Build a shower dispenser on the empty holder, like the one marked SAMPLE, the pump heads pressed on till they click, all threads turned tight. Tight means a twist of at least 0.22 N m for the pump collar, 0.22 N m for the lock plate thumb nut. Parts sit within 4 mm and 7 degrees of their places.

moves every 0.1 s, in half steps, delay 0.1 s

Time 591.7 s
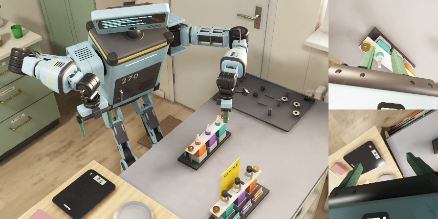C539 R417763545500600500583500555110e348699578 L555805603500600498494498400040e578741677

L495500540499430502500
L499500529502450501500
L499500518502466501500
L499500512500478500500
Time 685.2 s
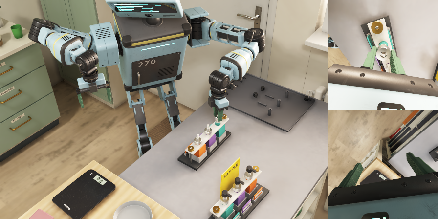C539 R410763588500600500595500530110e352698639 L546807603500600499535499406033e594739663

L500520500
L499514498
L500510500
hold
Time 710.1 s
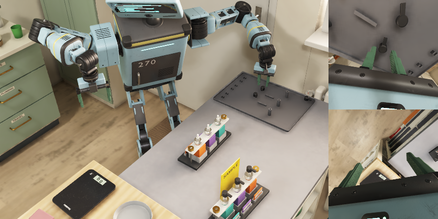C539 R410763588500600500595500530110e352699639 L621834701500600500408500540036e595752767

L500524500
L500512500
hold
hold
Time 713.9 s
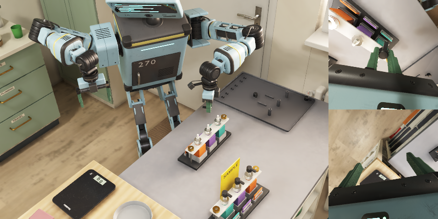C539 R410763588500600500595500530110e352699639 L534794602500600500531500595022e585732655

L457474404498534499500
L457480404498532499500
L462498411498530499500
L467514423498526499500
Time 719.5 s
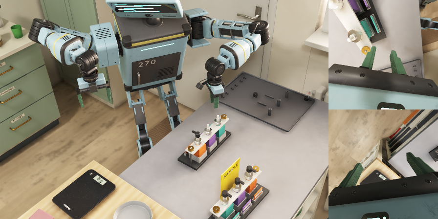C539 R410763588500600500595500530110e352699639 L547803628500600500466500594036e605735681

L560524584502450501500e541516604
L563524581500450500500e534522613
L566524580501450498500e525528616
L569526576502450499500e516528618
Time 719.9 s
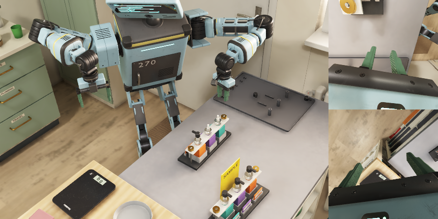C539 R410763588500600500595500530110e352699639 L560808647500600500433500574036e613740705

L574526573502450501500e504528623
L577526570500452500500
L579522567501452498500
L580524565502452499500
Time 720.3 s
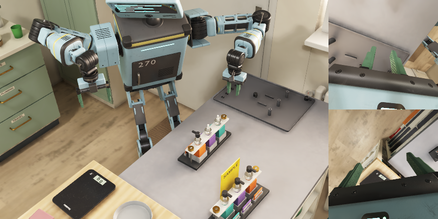C539 R410763588500600500595500530110e352699639 L574813660499600500413500548036e613745726

L581524563501452498500
L583526561501452498500e465520594
L581528561500452500500e462522581
L574530557500456500500
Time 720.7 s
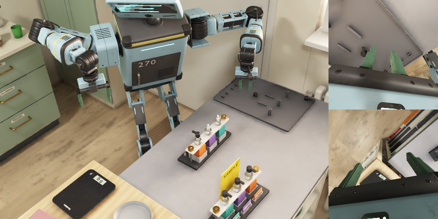C539 R410763588500600500595500530110e352699639 L594819676500600500400500509036e605751753

L564532548501464498500
L547530535501474498500
L529524522501482498500
L516520510500490500500
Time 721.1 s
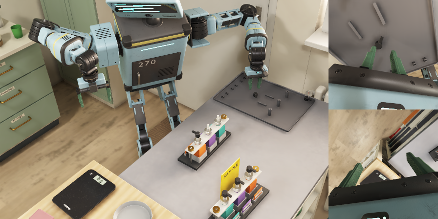C539 R410763588500600500595500530110e352699639 L606826685500600500401500484036e601752760

L507516504500496500500
L502512501
L500506500
L500502500
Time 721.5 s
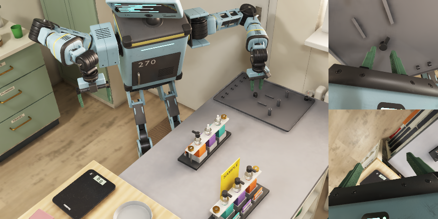C539 R410763588500600500595500530110e352699639 L608829686500600500402500481036e601752760

hold
hold
L500508500500512500500
L500518500500526500500e502504494
L500532500500532500500
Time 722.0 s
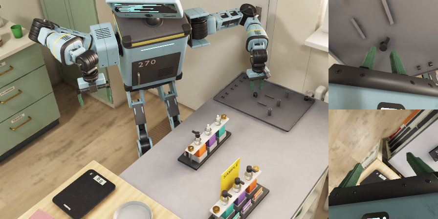C539 R410763588500600500595500530110e352699639 L608830686500600500401500487036e601752759

L500540500500532500500
L499536502500522500500
L500526500
L500514500
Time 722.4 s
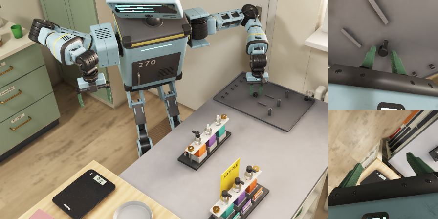C539 R410763588500600500595500530110e352699639 L608838687500600500400500506036e603751756

hold
hold
L499500502500500500464
hold
L500500500
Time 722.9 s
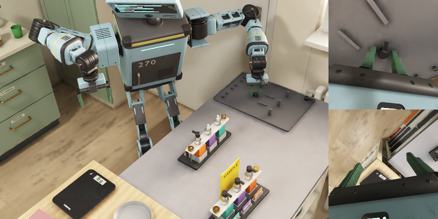C539 R410763588500600500595500530110e352699639 L608839687500600500400500506028e603751756

hold
hold
hold
L500490500
L497476497500502500500
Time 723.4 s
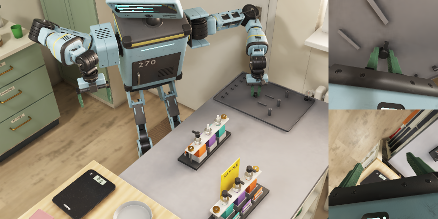C539 R410763588500600500595500530110e352699639 L608839687500600500400500506022e603751756

L488464482500510500500
L476458467500522500500
L461454446500534500500
L450454431500542500500
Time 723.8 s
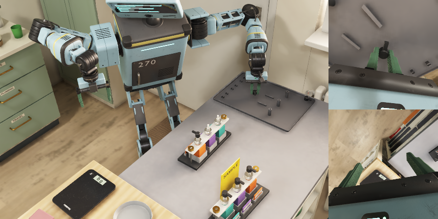C539 R410763589500600500595500530110e352699639 L604831682500600500402500518022e605750753

L444458423500548500500
L440462422502550501500
L440462422500550500500
L441462420499550502500
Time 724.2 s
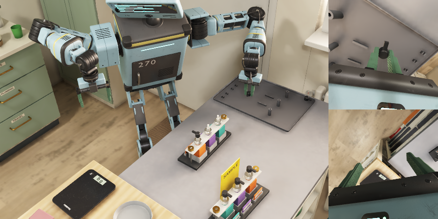C539 R410763588500600500595500530110e352699639 L593822667501600501412500548022e610748739

L441464420499550502500e516474393
L441464420500550500500
L441462418498550499500
L439464419500550500500
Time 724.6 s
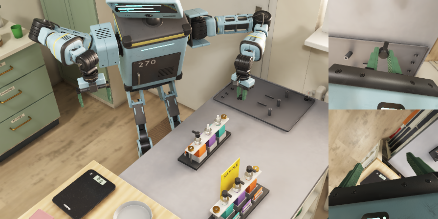C539 R410763588500600500595500530110e352699639 L578813647501600500440500580022e613742711

L441462420500550500500
L441462420499550502500e477468401
L441464420499550502500e471470405
L441462420498550499500e466472410
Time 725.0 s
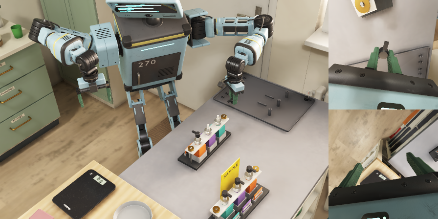C539 R410763588500600500595500530110e352699639 L565805630500600500474500597022e608735688

L440464422500550500500e459474413
L441462420500550500500
L441464420500550500500
L441464420498550499500
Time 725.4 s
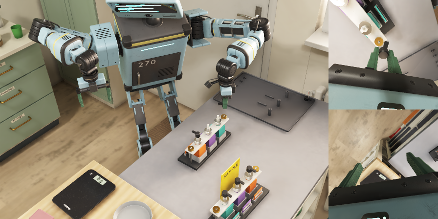C539 R410763588500600500595500530110e352699639 L552797613501600500513499599022e598730669

L441468420498552501500
L440476422500552500500
L445492427500546500500
L454508438498538499500
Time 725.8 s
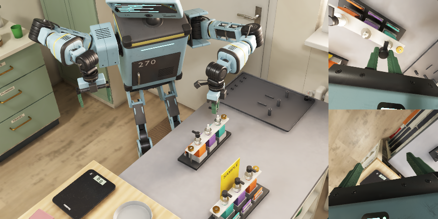C539 R410763588500600500595500530110e352699639 L539790595501600500549499587022e584730654

L472522459498526499500
L487528480498514499500
L496524493e493504494
L499518498
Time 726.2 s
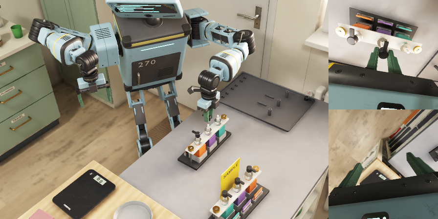C539 R410763588500600500595500530110e352699639 L534795588501600500563500578022e579733649

L500512500
L500508500
hold
hold
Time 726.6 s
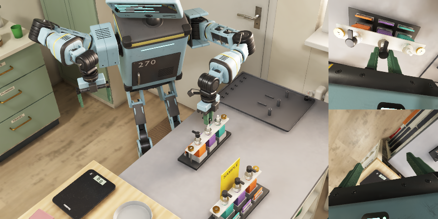C539 R410763588500600500595500530110e352699639 L533797587501600499563500578022e579733649

hold
L500508500
L502516501500502500500
L502520501
L501518498
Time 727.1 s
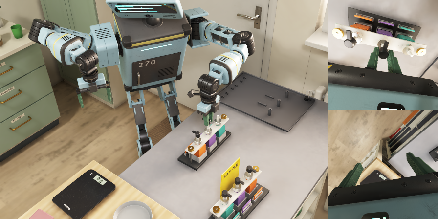C539 R410763588500600500595500530110e352699639 L534800587501600499564500577022e579735649

L501518498
L500520500
L500524500
L500526500
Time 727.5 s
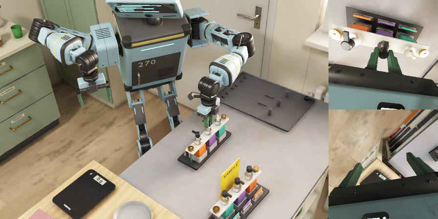C539 R410763589500600500595500530110e352699639 L534802587501600499564500577022e579736648

L499524502
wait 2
L500510500
L500504500
L500500500
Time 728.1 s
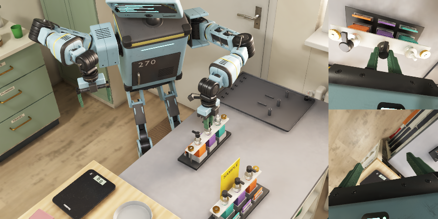C539 R410763589500600500595500530110e352699639 L534803587501600499564500577022e579736648

L499496502
hold
hold
hold
L500498500500500500511
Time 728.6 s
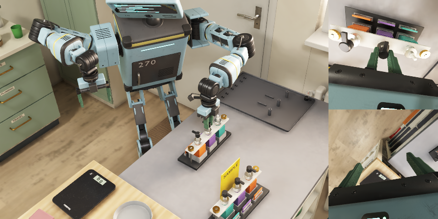C539 R410763588500600500595500530110e352699639 L534803587501600499564500577022e579736648

hold
hold
L500502500
hold
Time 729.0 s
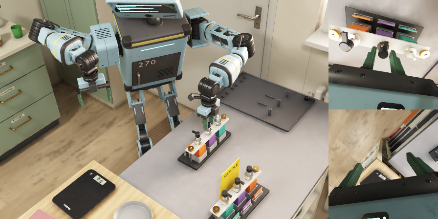C539 R410763588500600500595500530110e352699639 L534803587501600499564500577033e579736648

hold
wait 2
L500488500
L500472500
L505456503500496500500
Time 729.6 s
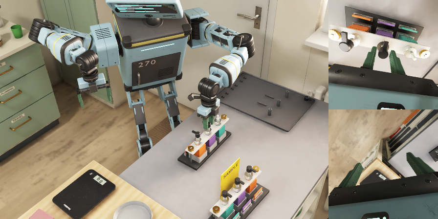C539 R410763588500600500595500530110e352699639 L534801587501600499564500577033e579735649

L516450510500490500500
L539458523500476500500
L564478538502464501503
L580498548501454502500e562490562
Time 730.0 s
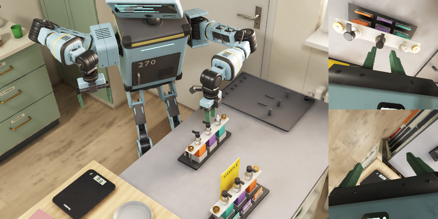C539 R409763588500600500595500530110e352699639 L540792591501600499553500585034e586731655

L587512552500448500500
L591520555500446500500
L591524555500448500500
L589526555502448501500
